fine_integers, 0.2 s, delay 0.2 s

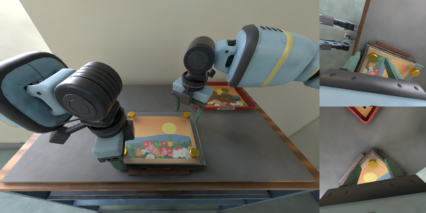R 511 -101 83, 1 -1 -100, -60 -80 1, 70. L 366 105 80, 0 2 -100, 99 15 0, 70. Base. Head 0 44. Camera 221 0 395, 72 0 -69, 0 -100 0
51057,-10058,8260,29720,-9901,142,6959,36607,10529,7997,-20463,-23720,-206,7020,0,0,0,-12,7682

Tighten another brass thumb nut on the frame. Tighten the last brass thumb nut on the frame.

50870,-10076,12436,30724,-6201,156,6959,36646,10528,11176,-16380,-26692,-186,7020,3,12,0,-35,7684
